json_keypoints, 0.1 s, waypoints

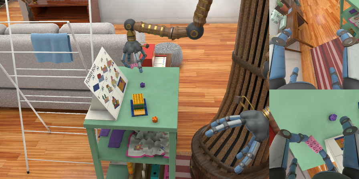R 483 -539 852, 3 14 -99, 100 -8 2, 59, tips 0 -39 170, 119 0 176, 0 39 171, -118 0 176. L 589 491 1042, 71 -27 -65, -29 -95 8, 195, tips 0 110 179, 110 0 179, 0 -110 179, -110 0 179. Base. Camera 1195 1073 1869, -33 -75 -57, -90 44 -7
{"right": {"points": [478.4, -556.1, 970.7, 443.2, -535.7, 851.1, 521.9, -542.1, 852.9], "thumb": [0.0, -39.4, 170.5], "index": [119.2, 0.1, 175.7], "middle": [-0.3, 39.2, 170.9], "ring": [-117.8, -0.2, 176.1]}, "left": {"points": [503.3, 523.1, 1120.6, 557.6, 388.3, 1050.6, 619.6, 594.0, 1034.2], "thumb": [0.0, 109.7, 178.8], "index": [109.8, 0.0, 178.8], "middle": [0.0, -109.8, 178.8], "ring": [-109.8, 0.0, 178.8]}, "base": [0.0, 0.0, 0.000]}

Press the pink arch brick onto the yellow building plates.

{"right": {"points": [501.2, -486.4, 976.8, 473.3, -463.4, 857.8, 537.6, -471.0, 858.9], "thumb": [0.0, -32.9, 167.5], "index": [116.0, 0.1, 176.3], "middle": [-0.4, 29.4, 166.6], "ring": [-115.4, -0.2, 177.3]}, "left": {"points": [503.8, 523.5, 1120.3, 558.0, 388.7, 1050.3, 619.9, 594.3, 1033.7]}, "base": [0.1, 0.2, -0.001]}
